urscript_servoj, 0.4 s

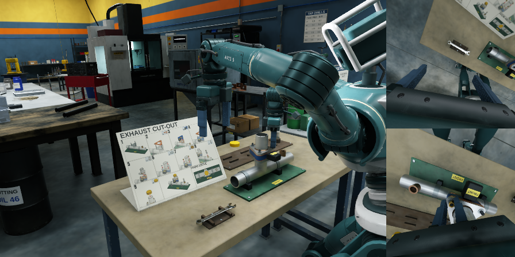R joints 114 27 -106 120 -74 75 70, 343 -58 154, 0 1 -100, -31 95 1, 18. L joints -5 121 26 106 126 -98 27, 352 370 336, 0 0 -100, 0 -100 0, 110. Torso joints 377. Base. Camera -59 1002 554, 59 -76 -28, -80 -60 -4
servoj([1.9823, 0.4669, -1.8512, 2.0929, -1.2885, 1.3080, 1.2233]) # right
rq_move(214) # right
servoj([-0.0801, 2.1145, 0.4495, 1.8458, 2.1938, -1.7187, 0.4722]) # left
rq_move(0) # left
set_torso([0.377])
set_base([0.000, 0.000, 0.0000])

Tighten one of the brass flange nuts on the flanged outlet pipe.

servoj([1.9058, 0.4883, -1.7759, 2.0933, -1.3381, 1.3774, 0.3823]) # right
rq_move(215) # right
servoj([-0.0795, 2.1128, 0.4484, 1.8471, 2.1924, -1.7182, 0.4724]) # left
set_base([0.000, 0.000, -0.0004])
